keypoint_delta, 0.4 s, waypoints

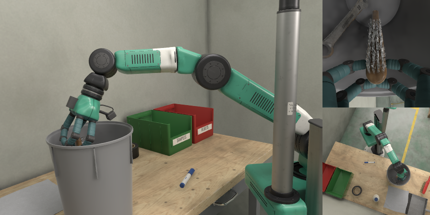R -263 249 706, -40 87 -28, 57 0 -82, 25, tips 18 -20 131, 18 21 131, -18 6 131, -18 -6 131. Camera 488, -1 21 98, 100 6 0

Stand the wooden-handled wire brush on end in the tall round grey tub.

R502510501480476470463476494t500505497i500492496m500494496r500506497
